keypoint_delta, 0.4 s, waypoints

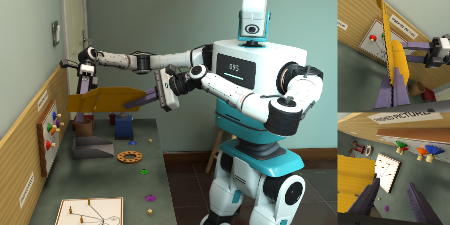R -290 444 1250, 2 60 -80, -26 78 57, 61. L -126 396 1221, -89 42 18, -19 -70 69, 1. Base. Camera 657, 1 33 94, 100 -2 0

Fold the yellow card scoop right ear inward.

R544474485498504501497502504 L498498506503511490502504495 B500500500
